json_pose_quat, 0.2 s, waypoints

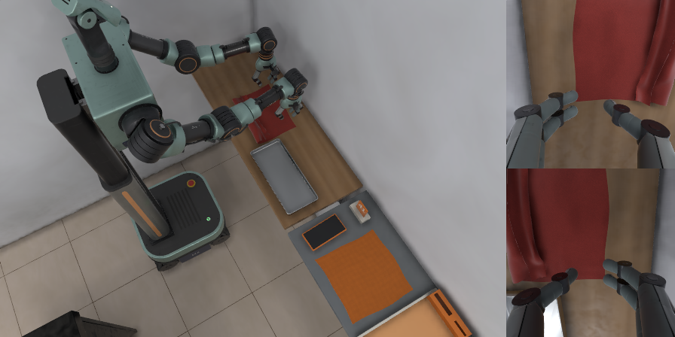R 611 -91 62, -5 6 -100, 100 1 -5, 34, tips 0 -26 146, 12 25 147, -12 25 147. L 610 103 62, -5 -6 -100, -100 -1 5, 34, tips 0 26 145, 12 -25 146, -12 -25 146. Base. Camera 100 -859 1493, 17 39 -91, 89 -46 -3
{"right": {"position": [0.611, -0.091, 0.062], "rotation": [0.038, -0.704, -0.709, -0.006], "gripper": 0.034, "thumb": [0.000, -0.026, 0.146], "index": [0.012, 0.025, 0.147], "middle": [-0.012, 0.025, 0.147]}, "left": {"position": [0.610, 0.103, 0.062], "rotation": [0.039, 0.711, -0.702, 0.005], "gripper": 0.034, "thumb": [0.000, 0.026, 0.145], "index": [0.012, -0.025, 0.146], "middle": [-0.012, -0.025, 0.146]}, "base": [0.000, 0.000, 0.000]}

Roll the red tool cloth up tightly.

{"right": {"position": [0.606, -0.097, 0.042], "rotation": [0.011, -0.707, -0.707, -0.003], "index": [0.012, 0.026, 0.147], "middle": [-0.012, 0.026, 0.146]}, "left": {"position": [0.606, 0.096, 0.042], "rotation": [0.013, 0.708, -0.706, 0.003], "middle": [-0.012, -0.026, 0.146]}}
